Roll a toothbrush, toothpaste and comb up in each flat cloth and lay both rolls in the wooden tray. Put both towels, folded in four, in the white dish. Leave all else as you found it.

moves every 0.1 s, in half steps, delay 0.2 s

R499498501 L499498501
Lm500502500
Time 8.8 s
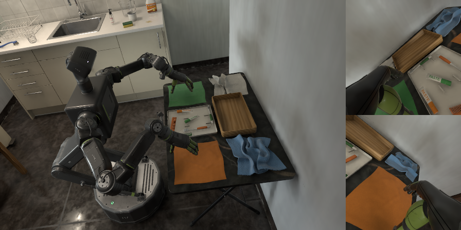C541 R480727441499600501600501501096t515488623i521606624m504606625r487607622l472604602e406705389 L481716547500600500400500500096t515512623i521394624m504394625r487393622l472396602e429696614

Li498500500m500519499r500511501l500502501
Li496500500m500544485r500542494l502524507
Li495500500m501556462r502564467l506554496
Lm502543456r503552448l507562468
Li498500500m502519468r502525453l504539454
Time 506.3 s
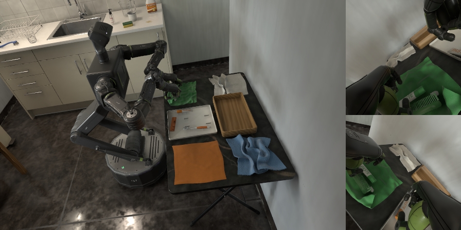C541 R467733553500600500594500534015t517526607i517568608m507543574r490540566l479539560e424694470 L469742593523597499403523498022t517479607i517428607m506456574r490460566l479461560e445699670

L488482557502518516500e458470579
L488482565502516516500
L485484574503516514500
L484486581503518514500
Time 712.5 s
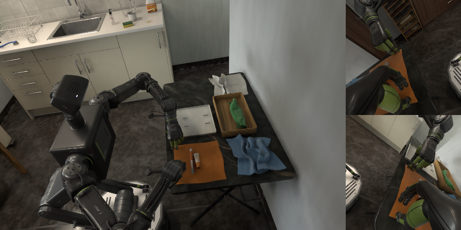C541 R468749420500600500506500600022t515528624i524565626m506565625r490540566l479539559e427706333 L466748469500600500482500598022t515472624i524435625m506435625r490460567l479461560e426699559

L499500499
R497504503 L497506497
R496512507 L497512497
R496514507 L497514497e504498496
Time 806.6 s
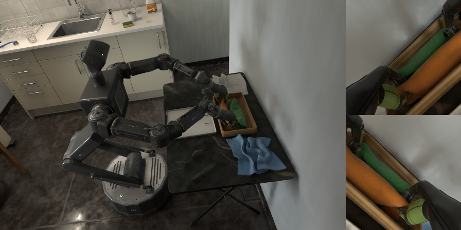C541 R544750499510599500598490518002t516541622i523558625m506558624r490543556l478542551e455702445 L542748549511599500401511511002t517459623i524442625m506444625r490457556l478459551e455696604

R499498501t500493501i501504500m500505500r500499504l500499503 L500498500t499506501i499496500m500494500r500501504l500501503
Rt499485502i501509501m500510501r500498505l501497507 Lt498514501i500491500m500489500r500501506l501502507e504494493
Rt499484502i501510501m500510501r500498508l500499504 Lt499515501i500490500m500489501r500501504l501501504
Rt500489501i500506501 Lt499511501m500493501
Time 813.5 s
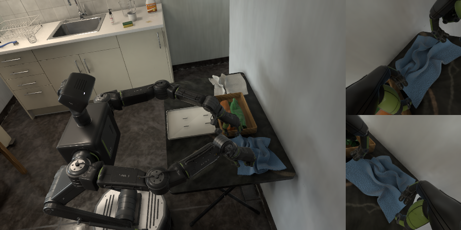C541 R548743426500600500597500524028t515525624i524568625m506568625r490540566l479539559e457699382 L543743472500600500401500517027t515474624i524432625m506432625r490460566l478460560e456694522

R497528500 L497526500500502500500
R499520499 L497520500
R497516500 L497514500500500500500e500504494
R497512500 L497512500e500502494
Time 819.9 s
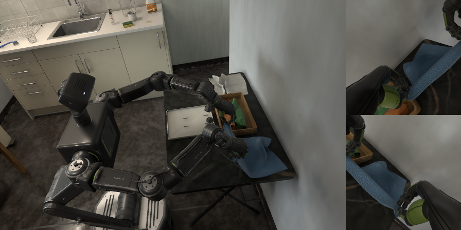C541 R538718423500600500598500520002t516539623i523556625m506556625r490543556l478542551e455686370 L537717474500600500401500514000t517457622i523449624m507445625r490457556l478458551e454679527

R482450499 L486452500
R482450499 L484450502
R480448501500502500500 L483448501e494470497
R479450499 L480448501
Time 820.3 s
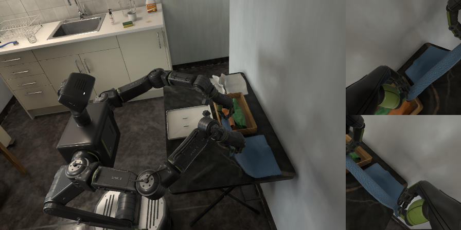C541 R535708422500600500598500520002t516539623i523556625m506556625r490543556l478542551e454682369 L534707474500600500401500513000t517457622i523449624m507445625r490457556l478458551e453675528

R477448498e494470497 L480448501500498500500
R477446498 L480448501
R477446501 L479444499
R477446501 L477446501
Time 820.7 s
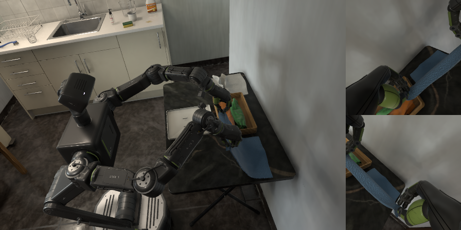C541 R530697422500600500598500519002t516539623i523556625m506556625r490543556l478542551e453676368 L530696475500600500401500513000t517456622i523449624m507445625r490457556l478458551e451668528

R476444499 L477444501t500491497
R476442499 L476444499
R475444501500502500500 L473442499500498500500
R475444501 L473442499
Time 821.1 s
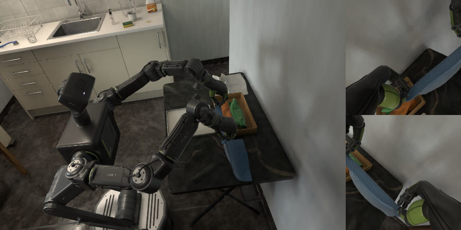C541 R526686422500600500598500519002t516539623i523556625m506556625r490543556l478542551e452670369 L526685475500600500401500513000t516456622i523449624m507445625r490457556l478458551e449663528

R475444501 L475446501
R483466501 L484466502
hold
L499498499
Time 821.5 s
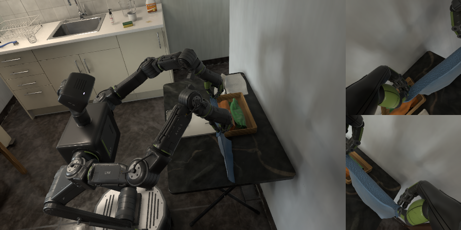C541 R521674422500600501598500518002t516539623i523556625m506556625r490543556l478542551e450665370 L521673475500600500401500512000t516456622i524448624m507445625r490457556l478458551e448658527

R499498499
hold
hold
hold
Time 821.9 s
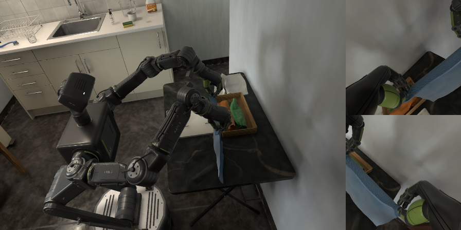C541 R521674422500600500598500518002t516539623i523556625m506556625r490543556l478542551e450665370 L521673475500600500401500512000t516455622i524448624m507445625r490457556l478458551e448658527

R496496499
L499498501
hold
hold
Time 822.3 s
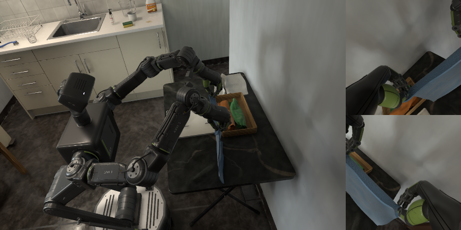C541 R521674422500600500598500518002t516539623i523556625m506556625r490543556l478542551e450664370 L521673475500600500401500512000t516455622i524448624m507446625r490457556l478458551e448658527

hold
hold
hold
hold
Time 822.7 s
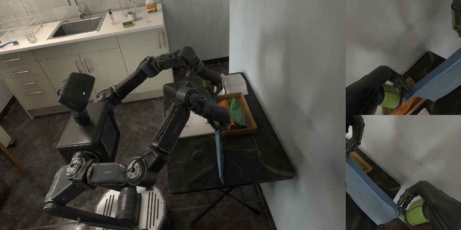C541 R520674422500600500598500518002t516539623i523556625m506556625r490543556l478542551e450664370 L521673475500600500401500512000t516455622i524448624m507446625r490457556l478458551e448658527

hold
hold
hold
hold
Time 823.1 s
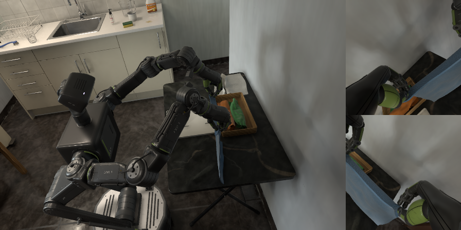C541 R520674422500600500598500518002t516539623i523556625m506556625r490543556l478542551e450664370 L521673475500600500401500512000t516455622i524448624m507446625r490457556l478458551e448658527

hold
hold
hold
hold
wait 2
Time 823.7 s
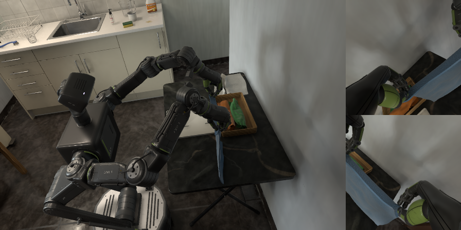C541 R520674422500600500598500518002t516539623i523556625m506556625r490543556l478542551e450664370 L521673475500600500401500512000t516455622i524448624m507446625r490457556l478458551e448658527

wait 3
R475500501e492498485 L473496502e492494517
R451500503 L451494503e483492533
R441500502 L442494503
R443500502 L443494502
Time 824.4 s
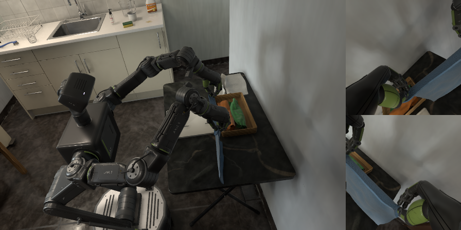C541 R517674422500600500598500518002t516539623i523556625m506556625r490543556l478542551e449664366 L517673475500600500401500512000t516455622i524448624m507446625r490457556l478458551e446657531

R448502503 L448496503
R449502502 L451498503
R451502503 L449498502
R452502501 L449496502
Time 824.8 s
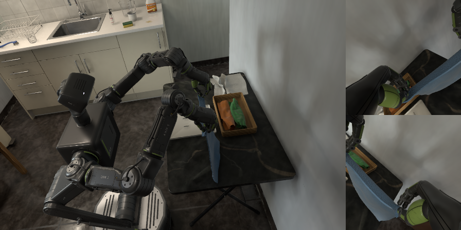C541 R505675423500600500598499518002t516539623i523556625m506556625r490543556l478542551e447666360 L506672476501600500401501512000t516455622i524448624m507446625r490457556l478458551e442657537

R452502501 L455496501
R455502501 L455498501
R458502501 L455498501e484494520
R458502501 L458498501
